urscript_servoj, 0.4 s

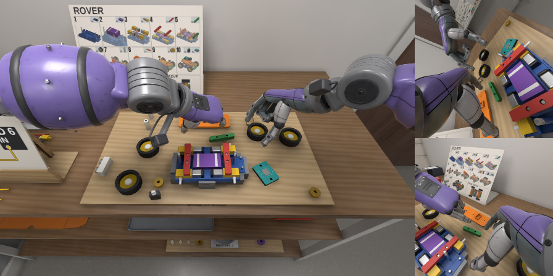R joints 118 62 -99 114 85 -38 44, 499 -122 909, -20 44 -88, 95 31 -6, 49, tips 15 3 125, 15 90 126, 6 43 74, -10 40 66. L joints 116 38 -98 112 57 -45 2, 525 10 887, 40 10 -91, -22 98 2, 60, tips 15 4 124, 15 -98 125, 6 -44 74, -10 -40 66. Torso joints 381. Base. Head 0 50. Camera 178 0 1255, 64 0 -77, 0 -100 0
servoj([2.0565, 1.0901, -1.7306, 1.9833, 1.4869, -0.6612, 0.7668]) # right
rq_move(125) # right
set_thumb([0.015, 0.003, 0.125]) # right
set_index([0.015, 0.090, 0.126]) # right
set_middle([0.006, 0.043, 0.074]) # right
set_ring([-0.010, 0.040, 0.066]) # right
servoj([2.0259, 0.6645, -1.7185, 1.9624, 0.9994, -0.7818, 0.0281]) # left
rq_move(96) # left
set_thumb([0.015, 0.004, 0.124]) # left
set_index([0.015, -0.098, 0.125]) # left
set_middle([0.006, -0.044, 0.074]) # left
set_ring([-0.010, -0.040, 0.066]) # left
set_torso([0.381])
set_base([0.000, 0.000, 0.0000])
set_head([0.0010, 0.8736])

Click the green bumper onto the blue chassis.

servoj([1.7724, 1.0987, -1.4854, 1.4668, 2.3436, -0.8576, -0.2484]) # right
rq_move(132) # right
set_thumb([0.015, 0.004, 0.124]) # right
set_index([0.014, 0.089, 0.125]) # right
set_ring([-0.010, 0.041, 0.066]) # right
servoj([1.9773, 0.4707, -1.7093, 1.6785, 1.2499, -0.7279, -0.1234]) # left
set_index([0.015, -0.097, 0.125]) # left
set_middle([0.006, -0.043, 0.074]) # left
set_base([0.000, 0.000, -0.0001])
